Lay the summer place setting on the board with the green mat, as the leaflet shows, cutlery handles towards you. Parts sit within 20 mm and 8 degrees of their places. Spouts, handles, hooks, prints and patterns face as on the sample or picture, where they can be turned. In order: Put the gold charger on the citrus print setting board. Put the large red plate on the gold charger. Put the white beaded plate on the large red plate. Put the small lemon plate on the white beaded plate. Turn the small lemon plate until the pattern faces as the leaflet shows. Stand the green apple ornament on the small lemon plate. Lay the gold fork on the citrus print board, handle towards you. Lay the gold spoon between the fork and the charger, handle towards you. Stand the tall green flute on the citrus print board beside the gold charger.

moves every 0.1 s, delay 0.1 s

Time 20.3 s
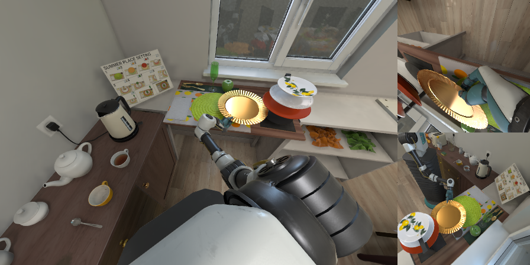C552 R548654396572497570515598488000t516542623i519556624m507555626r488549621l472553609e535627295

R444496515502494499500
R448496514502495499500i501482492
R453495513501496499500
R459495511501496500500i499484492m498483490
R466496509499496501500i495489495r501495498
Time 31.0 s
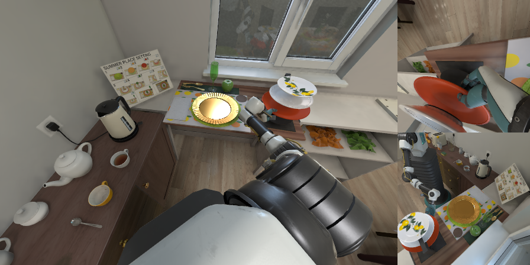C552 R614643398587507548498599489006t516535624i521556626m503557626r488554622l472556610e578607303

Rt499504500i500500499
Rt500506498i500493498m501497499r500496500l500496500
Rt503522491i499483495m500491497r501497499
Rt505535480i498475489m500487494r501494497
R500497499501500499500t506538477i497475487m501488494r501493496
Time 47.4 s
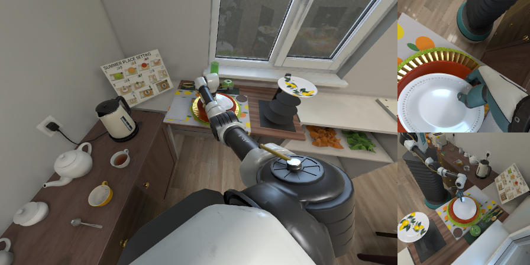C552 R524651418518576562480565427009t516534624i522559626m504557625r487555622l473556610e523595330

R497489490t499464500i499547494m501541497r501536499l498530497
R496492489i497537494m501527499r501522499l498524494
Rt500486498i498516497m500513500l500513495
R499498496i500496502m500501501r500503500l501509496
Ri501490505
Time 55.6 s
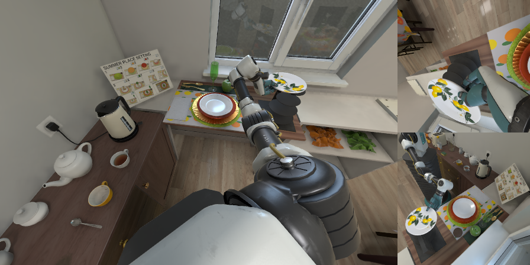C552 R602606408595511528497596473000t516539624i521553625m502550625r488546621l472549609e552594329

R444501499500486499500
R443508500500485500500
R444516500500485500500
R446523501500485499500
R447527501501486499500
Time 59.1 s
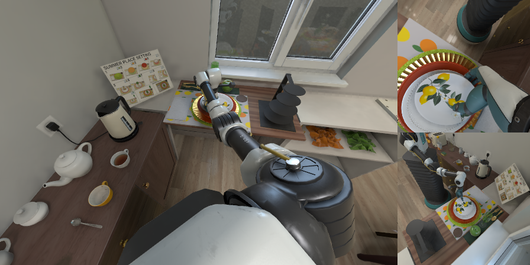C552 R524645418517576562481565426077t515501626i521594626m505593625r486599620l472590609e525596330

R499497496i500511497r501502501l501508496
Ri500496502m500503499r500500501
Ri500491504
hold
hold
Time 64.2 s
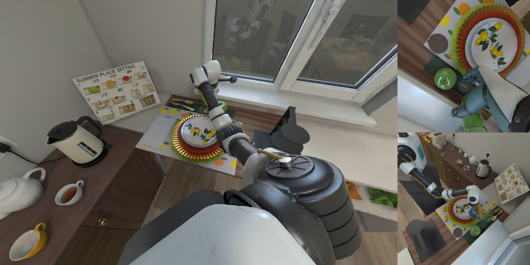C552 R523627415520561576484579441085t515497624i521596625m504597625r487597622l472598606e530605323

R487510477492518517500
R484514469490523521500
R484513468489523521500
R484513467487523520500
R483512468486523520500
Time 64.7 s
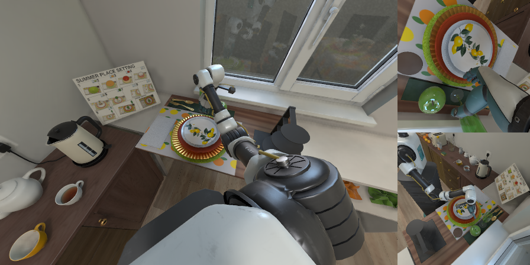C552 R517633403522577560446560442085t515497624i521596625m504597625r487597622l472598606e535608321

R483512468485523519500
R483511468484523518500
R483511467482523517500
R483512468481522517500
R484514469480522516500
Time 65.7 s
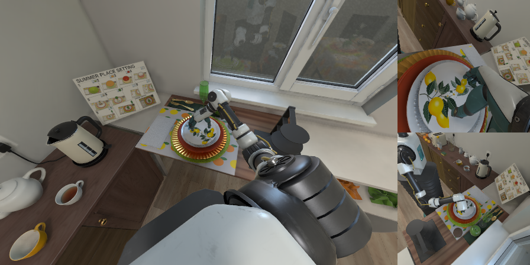C552 R502653374499600500401499483085t515497624i521596625m504597625r487597622l472598606e556615310

R499510498500504500500
R499505499501508500500
R500501499501514500500
R500500499500519500500
R500499499500524500500
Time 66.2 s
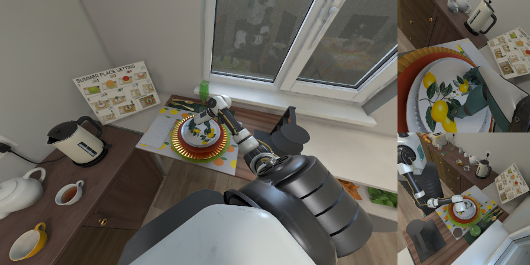C552 R502657374498600500400498498085t515496624i521596625m504597625r487597622l472598606e558617306

R500499499500529500500
R500499499500533500500
R499499498500534500500
R498499499501533500500
R499499499501532500500t501501500
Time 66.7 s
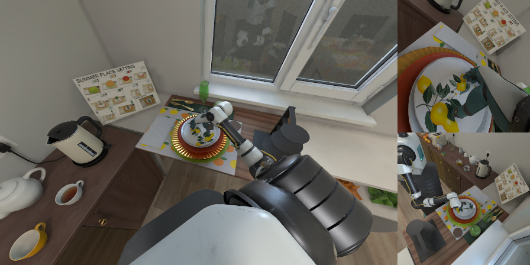C552 R502657374499600500412499548085t515496624i521596625m504597625r487597622l472598606e562622296

R499499499501530500500
R499500499500528500500
R499500499500524500500
R499499499500520500500
R499499500500512499500
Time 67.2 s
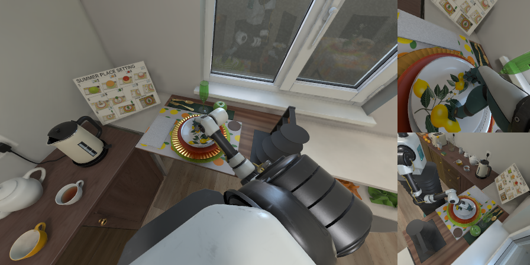C552 R502657374498600501444498583085t515497624i521596625m504597625r487597622l472598606e554628287

Rt501501501
hold
R499499499501500500500
hold
hold
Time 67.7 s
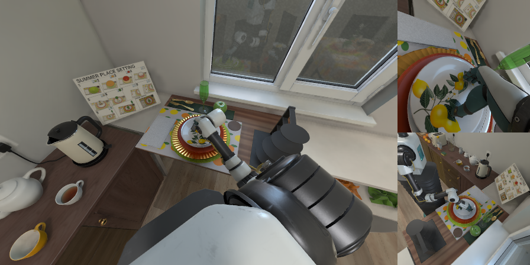C552 R502657374499600502451498587085t515497625i521596625m504597625r487597622l472598606e550630285

R499483499
R499467499500498500500
R497460498500491500500
R495470496499483500500t500500499
R493492495500476500500
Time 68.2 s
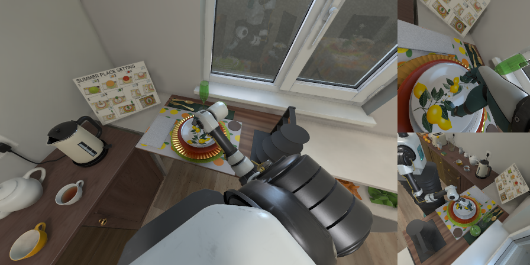C552 R502646374499600501444498583084t516497625i521596625m504597625r487597622l472598606e553628289

R493514494500474500500
R495527494500482500500t499499500
R498528497500491500500
R498522498
R499513499
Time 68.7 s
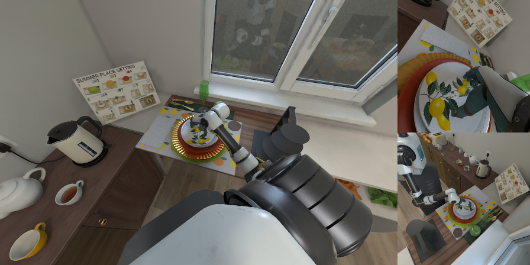C552 R499654372499600501422499563085t515497624i521596625m504597625r487597622l472598606e557626291

R500506500500505500500
R502503501500510500500
R503501502500514500500
R504500503500516500500
R505500503501517500500t501501500
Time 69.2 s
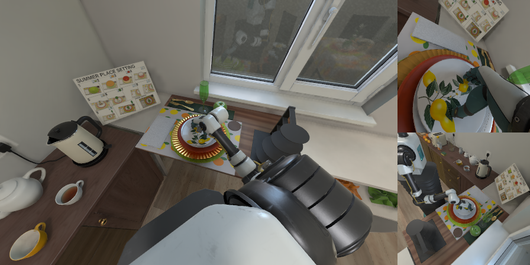C552 R500657373499600501429499571085t514496624i521596625m504597625r487597622l472598606e555627288

R504500503501517500500
R502500501500512500500t502501500
hold
hold
hold
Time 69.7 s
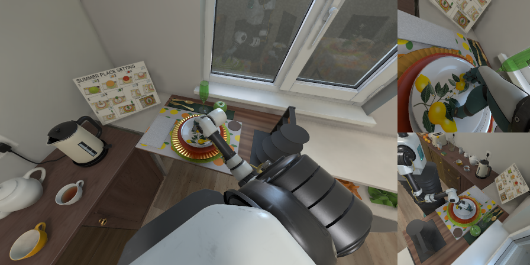C552 R502657374499600501447499584085t515497624i521596625m504597625r487597622l472598606e552629286

R499481499
R499464499500498500500
R496460498501489500500
R494476495500480500500t499500500
R493501494500477500500
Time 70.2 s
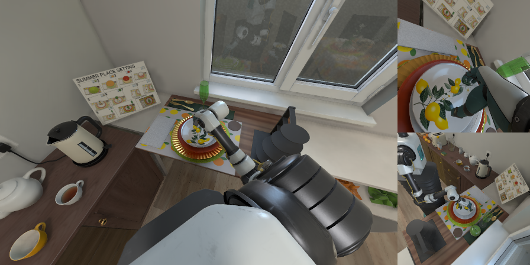C552 R501646373499600502439498579084t516497624i521596625m504597625r487597622l472598606e554627290

R494522494500480500500
R497530495500488500500
R498524498
R499515500500501501500
R500508500500504500500
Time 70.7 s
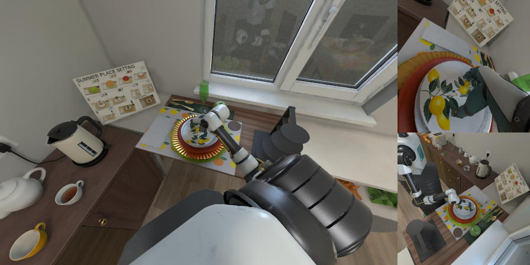C552 R499655372499600501422498563084t515497624i521596625m504597625r487597622l472598606e557626290

R503503501500510500500
R504500503500516500500
R505500504500519500500
R504500504500518500500t501500500
R503500502501512500500
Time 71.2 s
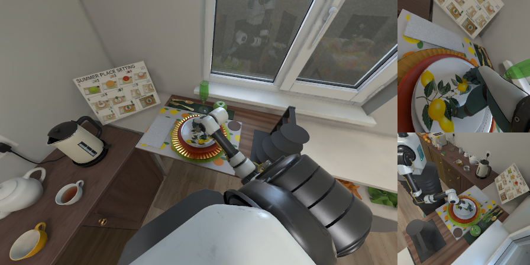C552 R501657373499600501438499578085t514497624i521596625m504597625r487597622l472598606e554628287

hold
hold
R499500500500501500500
Rt502500501
hold
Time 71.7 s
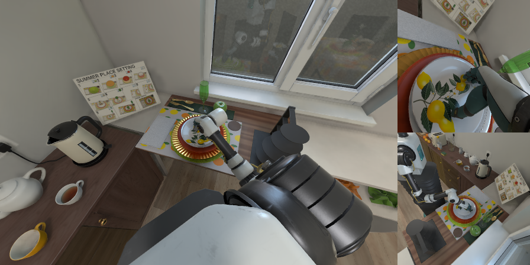C552 R502657374499600501444498583085t514496624i521596625m504597625r487597622l472598606e553629286

R499491499
R499475499t501501500
R498464499501496500500
R496464496500488500500
R495482494500481500500
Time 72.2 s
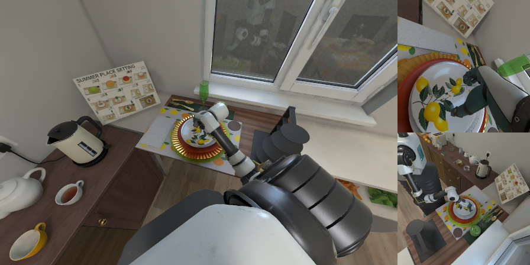C552 R502648374499600502441498581084t516497625i521596625m504596625r487597622l472598606e554628289

R494507494500479500500t499500500
R495525495500483500500
R497528497500491500500
R498522498
R499515499
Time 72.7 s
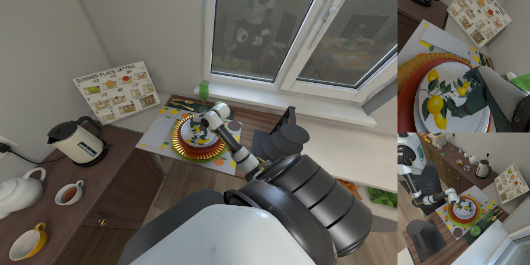C552 R500654372499600501422498563084t515497625i521596625m504596625r487597622l472598606e558626291

R500508500500503500500
R502503502500508500500
R504501504500513500500
R505501505500516500500
R505501504500514500500
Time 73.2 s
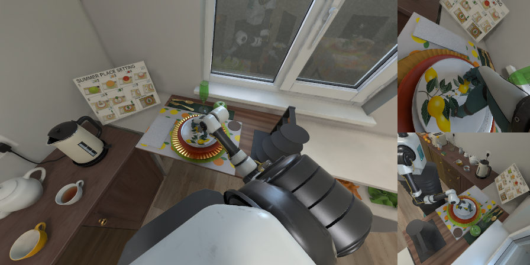C552 R501657373499600501430499572085t515497625i521596625m504596625r487597622l472598606e556627289

hold
hold
Rt500501500
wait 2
R499502499m499500501
R499504500500501500500
R500504500499502500500
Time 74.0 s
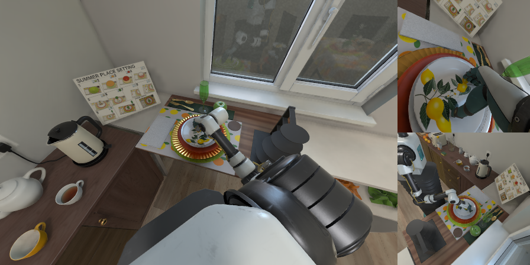C552 R502657374499600501437499578085t515496624i521596625m504596625r487597622l472598606e554628288

R502504501499503500500t501502500m500501501
R503504502499505499500
R503505503499507499500t501502500
R503505503499508499500m499501500
R503505502499509499500
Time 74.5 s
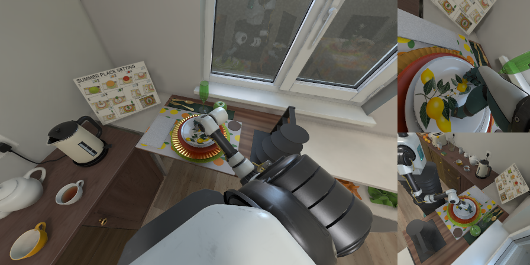C552 R503657376499600502443498582085t515497624i521596625m504597625r487597622l472598606e554628288

R503505501499508499500
R502505501499506500500
R501505500499504500500
Rt500502501
Rm499500501
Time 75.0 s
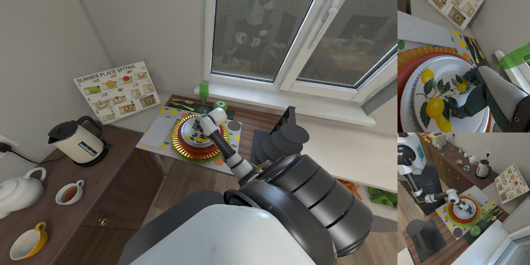C552 R504657377499600501451498587085t515497624i521596625m504597625r487597622l472598606e552629287

hold
R500505499
R499491500
R500475500
R507461507501495498500t500491499i500507500m500509500r500510500l500507497
R519457517502487495500t500490498
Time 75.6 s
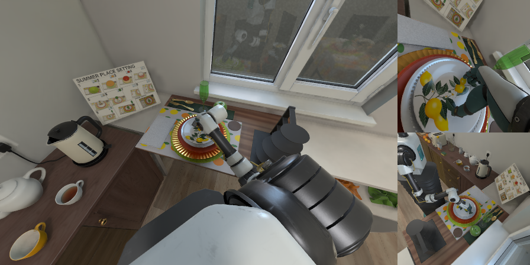C552 R504651376500600501451499587084t515498625i521597625m503598626r487597622l472598606e552628288

R530464529503479492500i500507499m501507499r500507500
R539477539504474490500t500497499
R543490545506471491500
R542496548507471493500
R537499550509473495500
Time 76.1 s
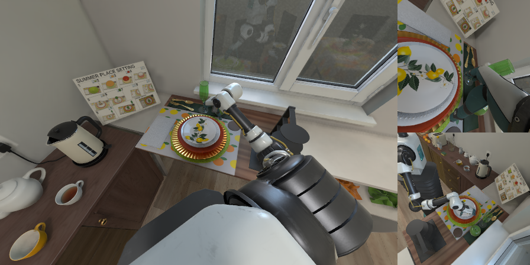C552 R521640394512599510421503561096t515488623i521605624m504606625r487607622l472603603e569612306

R530501550510475496500
R523502544510480498500
R514501533508486499500
R508500519505492499500
R503499507503496499500
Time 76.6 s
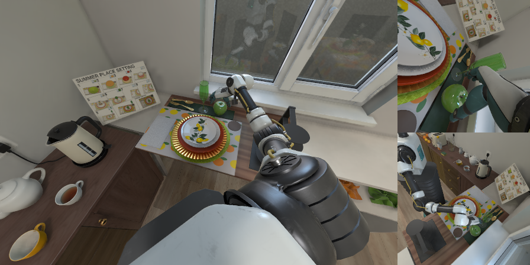C552 R534641416509596527405500531096t515488623i521605624m504606625r487607622l472603603e565602319

hold
hold
hold
R500510502
R501521506
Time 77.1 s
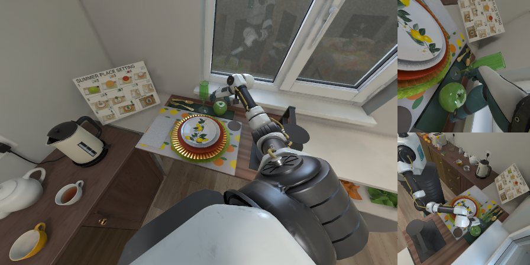C552 R534641418509595529404500529096t515488623i521605624m504606625r487607622l472603603e563601321

R501528508
R502527509
R502522506
R501515503t500510501i500495501m500495500r500495500l500496502
R500507500
